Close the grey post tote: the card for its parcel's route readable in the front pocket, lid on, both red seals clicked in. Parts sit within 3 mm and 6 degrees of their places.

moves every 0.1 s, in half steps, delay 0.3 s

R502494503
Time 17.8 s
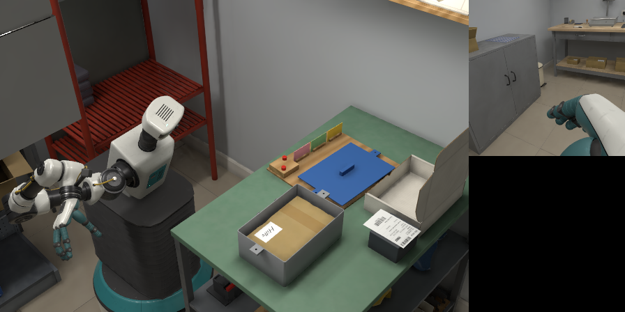C539 R376810545550572453445484418096t515488623i521606624m504606625r487607622l472604602e307828609

hold
Ri501500500r500489501l500498501
Ri502500500m501500500r500458494l502476507
Rm502500500r502436467l506446496
Rm502500500r503448447l507438468
Ri501500500r502475456l504461454
Rl502488462
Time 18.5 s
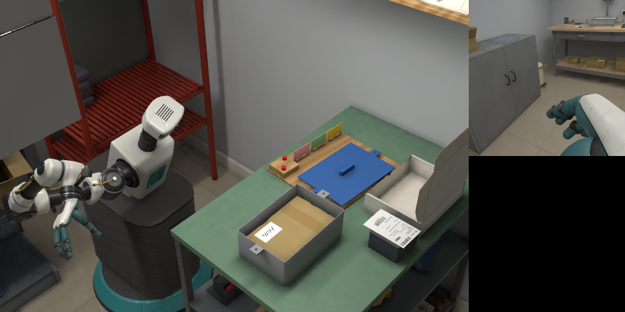C539 R376810545550573453445484418096t515488623i523605624m505606625r488564614l474578609e307827609

Rl500500484
Rt500501500i500499500m500499500r500501495l501501494
R499482503t500512501i500485501m500488500
R499460503i500485501
R500438504t500514501i500487500m500488500
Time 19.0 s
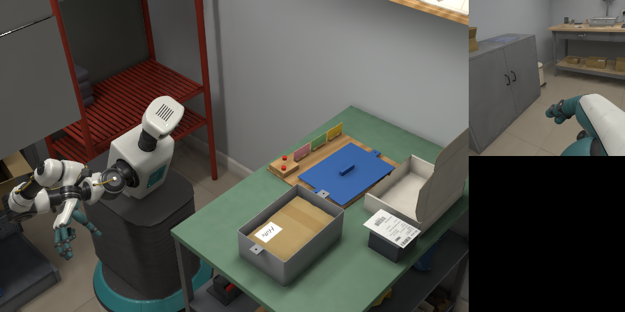C539 R376810545550573453445484418096t515488623i524605624m506606625r490539570l479539561e307827609

R503428505t500512500i500489500m500488500
R502432503t500513500i500488500m500488500
R501444502t500513500i500488500m500488500
R501464502t500512500i500488500m500488500
Rt500510500i500495500m500488500
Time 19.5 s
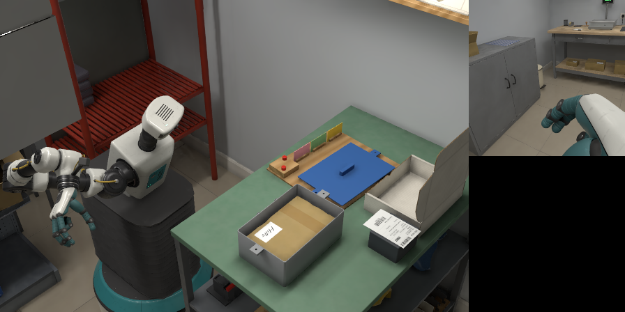C539 R377798546550573453445484418066t515506624i524585625m506589625r490540567l479539559e307809623

Rt500508500i500495500m500495500
Rt500502500i500497500m500495500
Rt500503500
Rt500504499i500497499m500496499r500500499
Rt501514497i499493499m500492498r500500497l500500498
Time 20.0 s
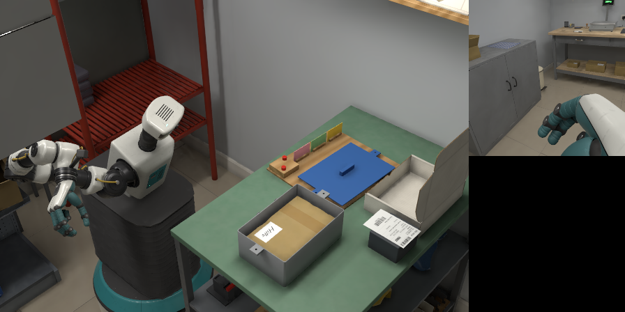C539 R377792545550573453445485418036t515522624i524572625m506573625r490540567l479539559e310801628

R498494505t500505499i500497499m500497499r500500499l500499500
R499492507t500497501i500502501m500501501l500500501
Rr500500501
hold
hold
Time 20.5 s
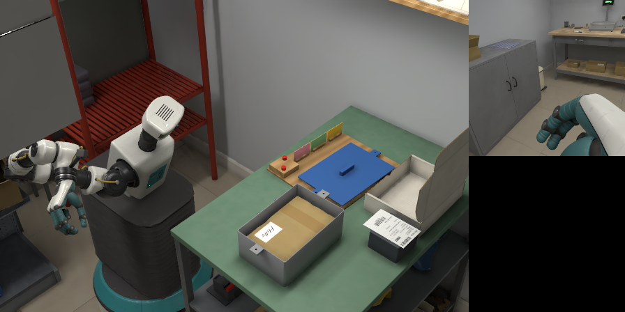C539 R377792546550573453445485418023t515529623i523567625m506567624r490540565l479539559e310801629

hold
B500501504
B501502511
B502503521
B503504530
B504505539
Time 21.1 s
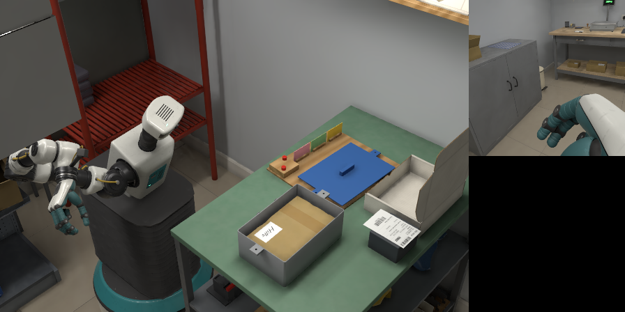C539 R379792546551572454446485417031t515524625i523570626m506569626r490540566l479539560e311801628

R499496503 B505507548
B505508556
B505509562
B506510569
B507511573
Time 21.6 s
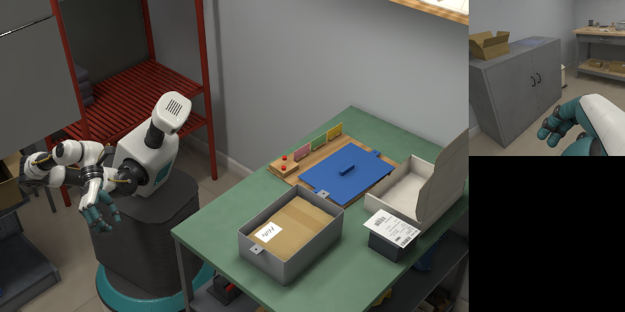C539 R408792549557573462460485410031t515524625i523570626m506569626r490540566l479539560e328801619

B507512578
B507512579
B507512581
B507512583
B507512581
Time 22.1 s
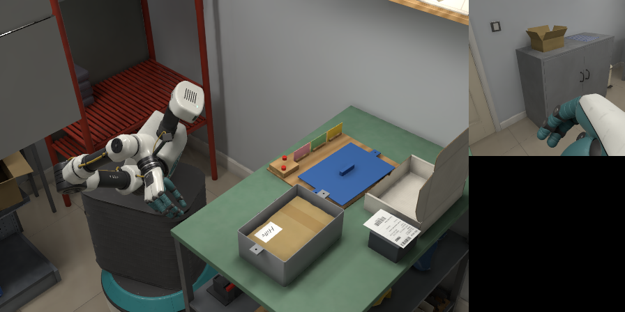C539 R453792563565573477483485403031t515524625i523570626m506569626r490540566l479539560e354801612

B507512580
B507512577
B507511573
B506510567
B506509561
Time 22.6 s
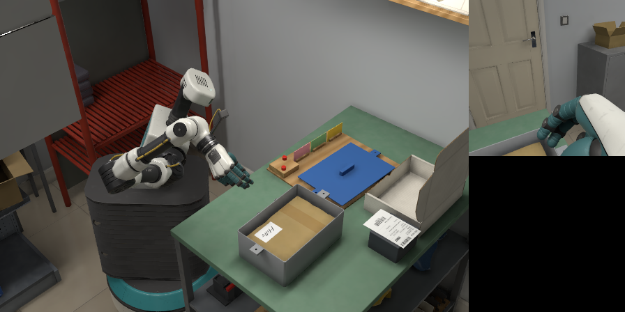C539 R504792598569573500516484402031t515524625i523570626m506569626r490540566l479539560e399801613

B505508555
B504507548
B503506540
B503504529
B502503520
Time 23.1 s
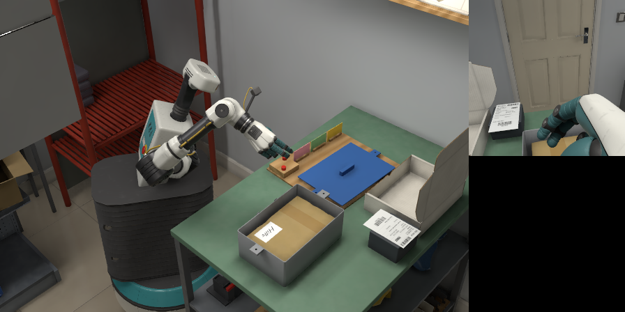C539 R531792630567573515537484408031t515524625i523570626m506569626r490540566l479539560e425801621

B501501511
hold
hold
hold
hold
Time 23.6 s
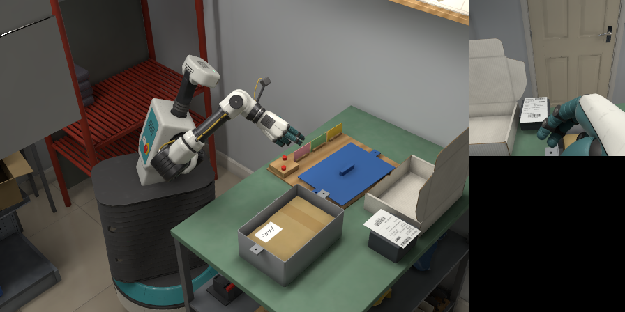C539 R538792640566573519543484411031t515524625i523570626m506569626r490540566l479539560e432801624

hold
R496492500
R493484499e502492495
R493474499e498482492
R494468501501500497500e498472492
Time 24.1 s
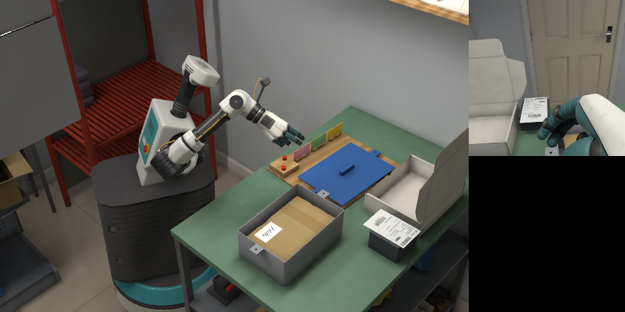C539 R537791640566573519543484411031t515524625i523570626m506569626r490540566l479539560e432801625

R497466502e500466491
R497460502e498456492
R496452500e496448493
R497448502e494442497
R497442502e494438501
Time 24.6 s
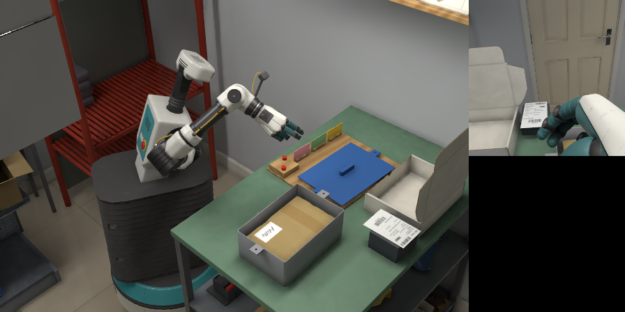C539 R536784640567572520543484411031t515524625i523570626m506569626r490540566l479539560e431794624

R497450502e494446497
R497454502e496450493
R498456501e496452493
R498454501e497450495
R498456504e497452495
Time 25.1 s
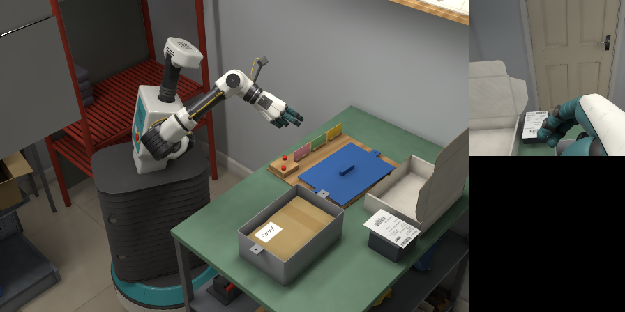C539 R536770640567572520543485411031t515524625i523570626m506569626r490540566l479539560e428775624

R498458504e496454493
R497456502e496454493
R498454501e497452495
R498454501e497452495
R498454504e496452498
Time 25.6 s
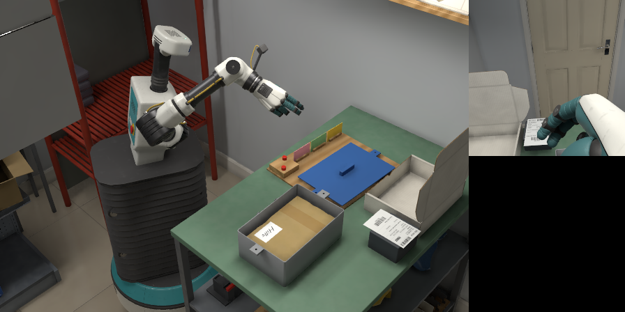C539 R536760640567572520543485411031t515524625i523570626m506569626r490540566l479539560e426763624

R498458504e497456495
R499456503e498454497
R499456503e498454497
R499456503e498454497
R499454503e498454497
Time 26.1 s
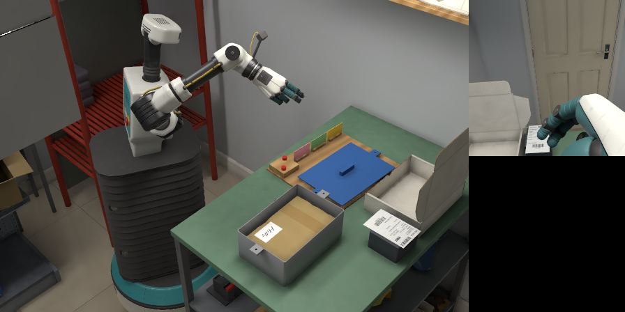C539 R536748640567572520543485411031t515524625i523570626m506569626r490540566l479539560e424746624

R499454503e498454497
R499458503e498456497
R499460503e500458496
R499456503e499456498
R499456503e499456498
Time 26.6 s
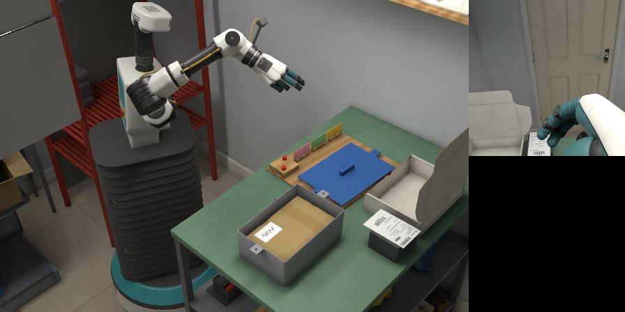C539 R536738640567572520543485411031t515524625i523570626m506569626r490540566l479539560e423735625

R500458504e501456497
R500456504e501456497
R500454504e500454500
R501456502e501458497
R501458502e501458497
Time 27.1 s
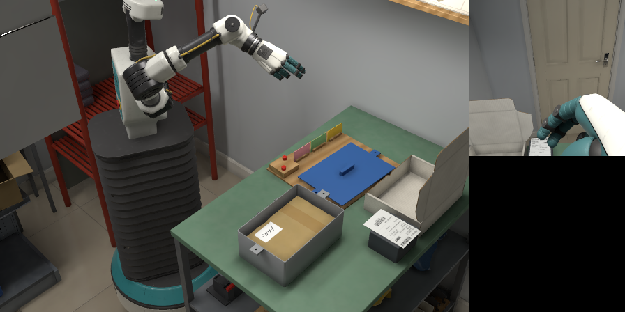C539 R536726640567572520543485411031t515524625i523570626m506569626r490540566l479539560e422719626

R501456502e501458497
R500458504e501458497
R500456504498500501500e502458499
R500458504e503460498
R502458503e502462496
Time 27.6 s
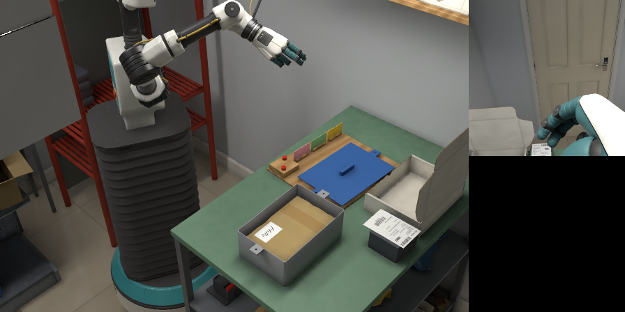C539 R537715640567572520543485411031t515524625i523570626m506569626r490540566l479539560e422706626

R502460503e502462495
R502460503e503462494
R502458503e502460495
R500456504e502460495
R500460504e502462492
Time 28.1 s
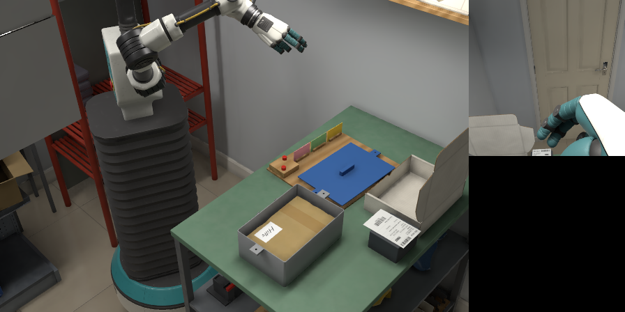C539 R537705640566572519543484411031t515524625i523570626m506569626r490540566l479539560e422697627

R500468504e503466489
R502476503e504476491
R502482503e503488494
R502488503e502498496
hold
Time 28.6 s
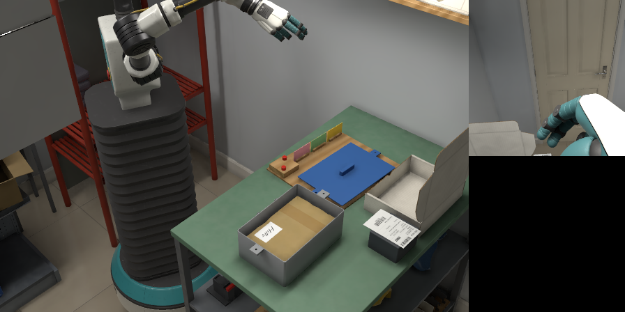C539 R537695640566572519543484411031t515524625i523570626m506569626r490540566l479539560e422684626

hold
R506508503510504501500
R514520504520506503500
R521532504526510501500
R524540502531512501500
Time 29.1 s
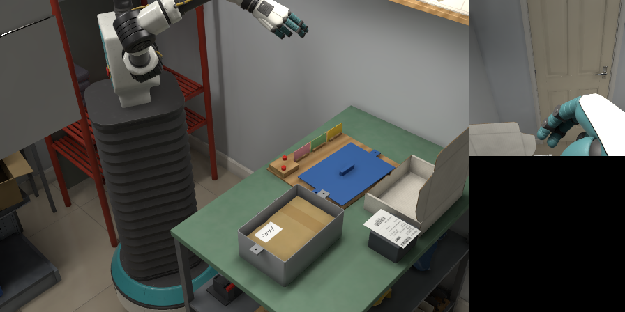C539 R538695640566572520542487410031t515524625i523570626m506569626r490540566l479539560e423683626

R525544504534512504500
R524544505534514504500
R524546505534514504500
R522548506535514505500
R520548507535516505500
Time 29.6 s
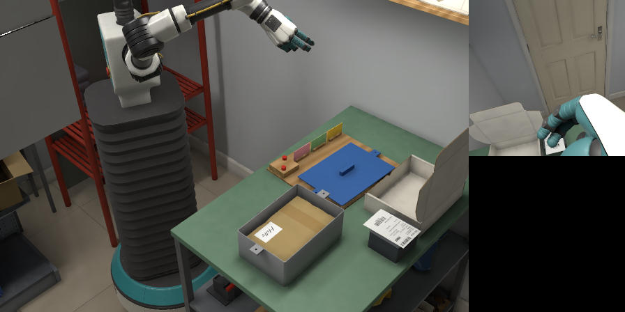C539 R543705640567567532534511406031t515524625i523570626m506569626r490540566l479539560e428686624

R520548507535516505500
R517548506532516505500
R516550507533516506500
R514548508533516506500
R514548508533516506500
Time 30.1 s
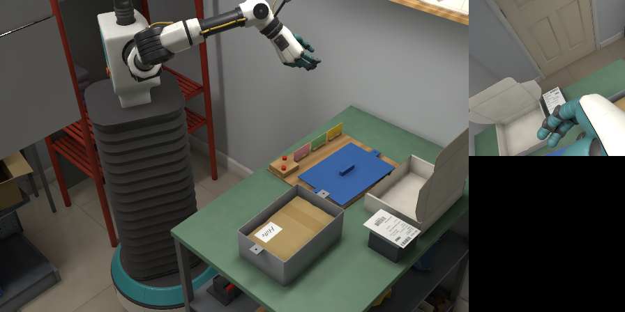C539 R549719642570557543519543412031t515524625i523570626m506569626r490540566l479539560e435692621

R512548509533518506500
R510546510532518507500
R509546511532516507500
R509546511533516506500
R509546511532518507500
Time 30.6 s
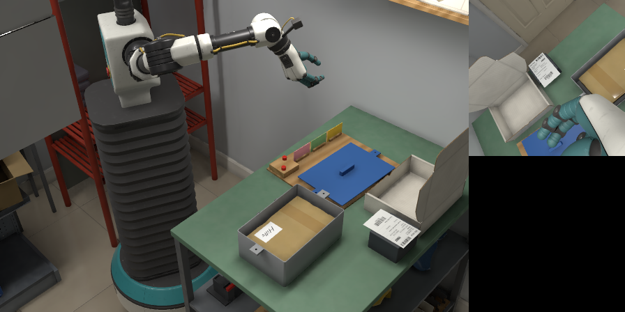C539 R553732643574547547503569427031t515524625i523570626m506569626r490540566l479539560e441699618

R507546512532518507500
R506544515532518507500
R503544514533518509500
R503542514533518509500
R503540514533516506500
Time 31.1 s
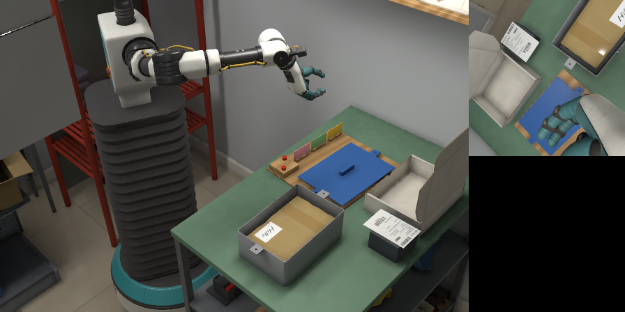C539 R556747646580537548486588455031t515524625i523570626m506569626r490540566l479539560e446708615

R503540514533516506500
R502538515532518507500
R502536515532518507500
R502534515532518507500
R502534515533518506500
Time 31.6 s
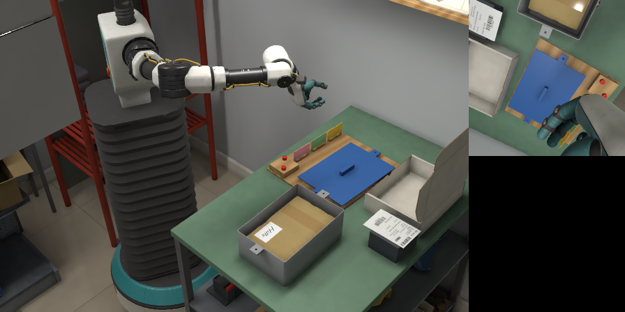C539 R558758649585529544475596487031t515524625i523570626m506569626r490540566l479539560e448716613

R500532516533518506500
R499530514533518506500
R501528513532518507500
R501526513532518507500
R501524513532518505500
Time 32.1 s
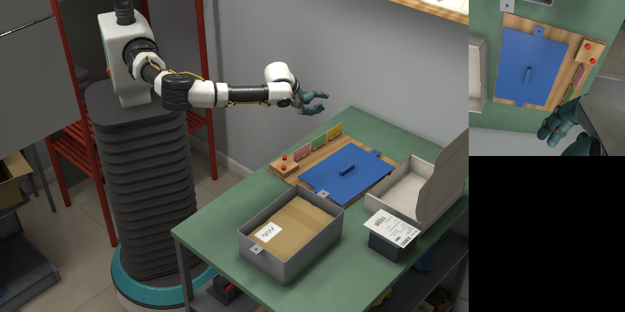C539 R559767653590522537469593521031t515524625i523570626m506569626r490540566l479539560e449725610

R500522512532520505500
R500520509531520506500
R500520509532520505500
R500518509531520503500
R499516507531520503500
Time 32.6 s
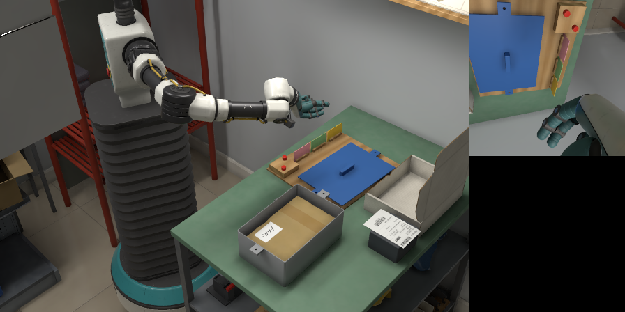C539 R560774655595518526471580553031t515524625i523570626m506569626r490540566l479539560e448734609

R500516504531520503500
R502516503530522504500
R501516502530522504500
R498516501530522504500
R499514498530522504500
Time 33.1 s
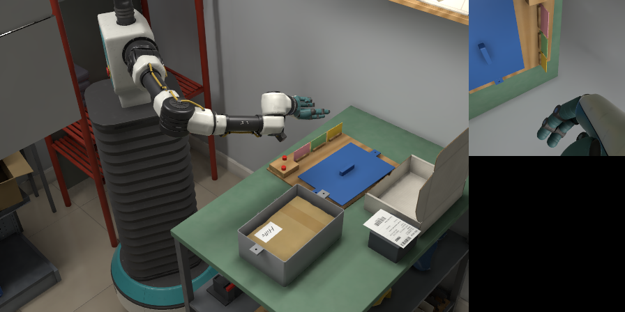C539 R561780655598515512481559578031t515524625i523570626m506569626r490540566l479539560e446744607

R499514498530524504500
R498516497530524504500
R497518495528524505500e488536500
R497518495527526503500e487530501
R496522493528526505500
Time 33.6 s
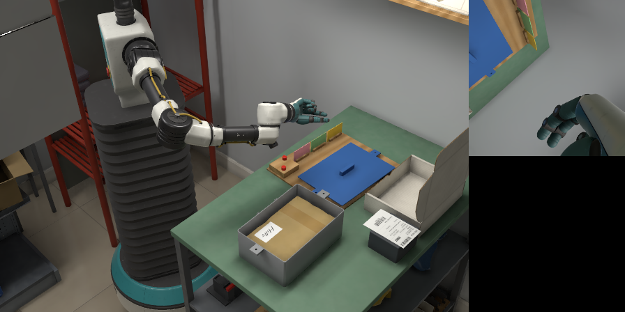C539 R561785653598518495498534594031t515524625i523570626m506569626r490540566l479539560e443755607

R495524491526526506500
R493522492526526506500
R490524494525526507500
R487526493526528509500
R484526493526528509500
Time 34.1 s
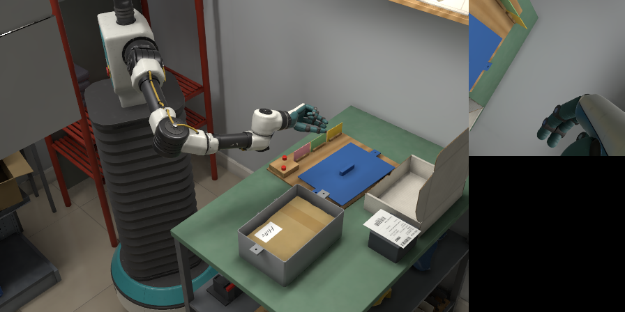C539 R560792650594527478520510597031t515524625i523570626m506569626r490540566l479539560e439763607

R483530494526526509500
R482532496526526509500
R480534502525526511500
R478534506526526513500
R474536508524526514500
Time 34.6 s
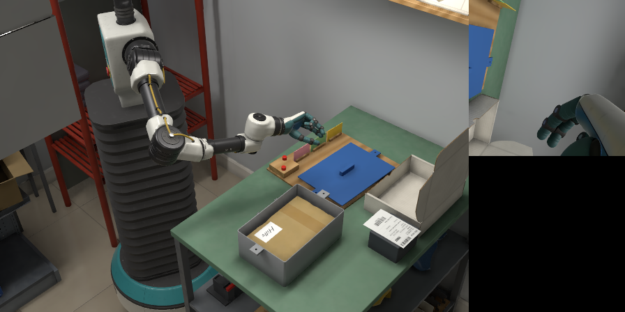C539 R556801647584541464544490589031t515524625i523570626m506569626r490540566l479539560e434772609

R474536510524526514500
R472536516526524513500
R470536519526524513500
R470536524526524513500
R468534529527524515500
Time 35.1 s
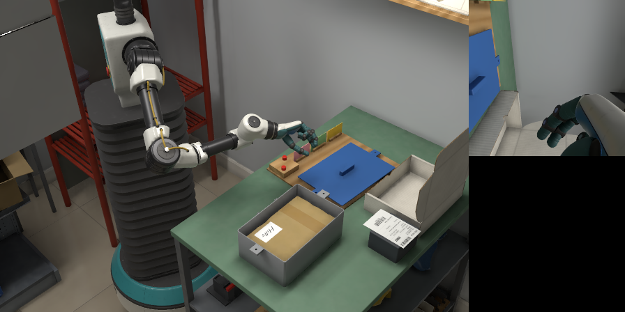C539 R549811648569559458563478574031t515524625i523570626m506569626r490540566l479539560e430785615

R469532534527522515500
R468532537528522514500
R470530540530520513500
R472526544529520511500
R472524548529520511500
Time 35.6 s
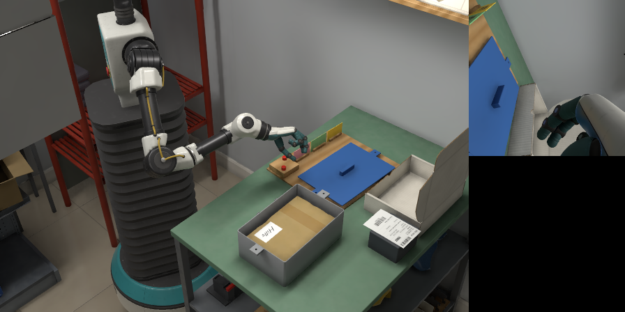C539 R539823656550578463582471550031t515524625i523570626m506569626r490540566l479539560e424803629

R473522550530520513500
R475518553529520511500
R478518554531520510500
R479516556530520508500
R481512556530520508500
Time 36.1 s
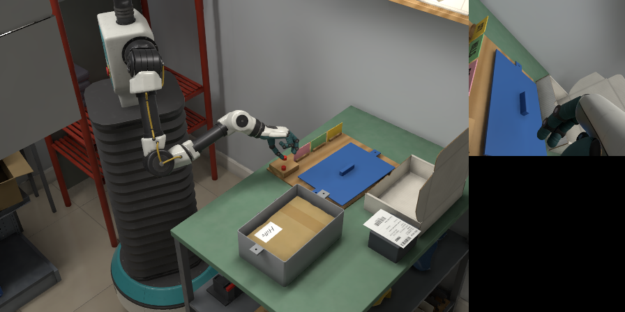C539 R531830669536591479592469525031t515524625i523570626m506569626r490540566l479539560e420816647

R483508555530520508500
R486506552527518508500
R490504543522516506500
R493502532515512503500
R495500516
